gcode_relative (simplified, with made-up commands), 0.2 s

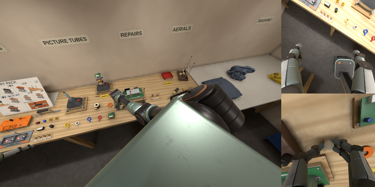R 556 -224 23, 6 -5 -100, 65 76 0, 21, tips 0 -19 146, 12 19 147, -12 19 147. L 538 367 302, 31 2 -95, -1 -100 -3, 126, tips 0 75 145, 12 -74 147, -12 -74 147. Base. Head -44 53. Camera 107 -50 840, 43 -42 -80, -69 -72 0

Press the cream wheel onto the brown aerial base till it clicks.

T1 G91 G1 X-0.6 Y-0.1 Z2.0 A0.0 B0.0 C0.0 S1.7
T1 M100 (thumb) 0.0 23.6 -14.5
T1 M100 (index) 0.0 -19.2 -8.8
T1 M100 (middle) 0.0 -19.2 -8.6
